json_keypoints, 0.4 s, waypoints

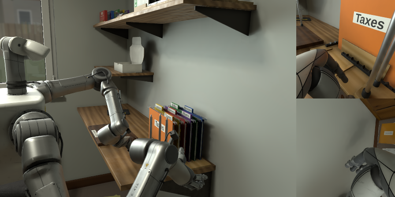R 539 -405 213, 86 49 -17, 23 -66 -71, 104, tips 9 -10 133, 25 112 135, 7 113 135, -11 113 131. L 581 15 66, 53 -36 -77, -56 -83 0, 16, tips 15 -28 135, 16 -74 135, 7 -47 80, -11 -43 71. Base. Camera -26 -978 619, 53 82 -22, 84 -54 2
{"right": {"points": [436.2, -463.8, 234.3, 524.5, -364.4, 257.6, 553.1, -446.0, 169.1], "thumb": [8.8, -10.0, 133.1], "index": [24.9, 112.3, 134.9], "middle": [6.5, 112.7, 135.3], "ring": [-11.4, 113.1, 131.3]}, "left": {"points": [517.2, 57.7, 158.0, 570.5, -0.1, 65.6, 590.9, 29.8, 65.7], "thumb": [14.8, -27.9, 134.5], "index": [16.2, -74.0, 135.5], "middle": [6.9, -46.6, 80.1], "ring": [-10.8, -43.3, 70.9]}, "base": [0.0, 0.0, 0.000]}

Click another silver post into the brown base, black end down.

{"right": {"points": [436.3, -463.3, 234.4, 524.5, -363.8, 257.6, 553.2, -445.5, 169.3], "index": [24.9, 112.2, 134.9], "ring": [-11.4, 113.0, 131.4]}, "left": {"points": [515.4, 51.8, 158.0, 568.4, -6.7, 65.8, 588.9, 23.1, 65.8], "thumb": [15.0, -28.0, 134.6], "index": [16.0, -73.6, 135.4], "middle": [6.2, -46.6, 80.0], "ring": [-10.8, -43.2, 70.3]}}
